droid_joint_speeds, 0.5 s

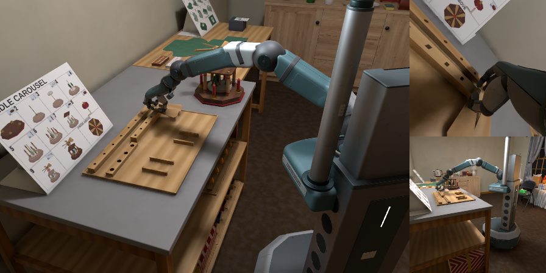R joints -51 56 58 26 -12, 532 601 799, 14 -3 -99, 49 87 4, 8, tips 17 30 107, 18 62 108, 7 44 74. Torso joints 474. Base. Camera -701 617 1486, 82 -15 -56, -18 -98 -1

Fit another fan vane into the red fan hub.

[0.00, 0.00, 0.00, 0.00, 0.00, 1.00, 0.002, 0.017, -0.010, 0.004, -0.022, -0.010, 0.000, 0.000, -0.010, 0.000, 0.000, 0.000, 0.000]
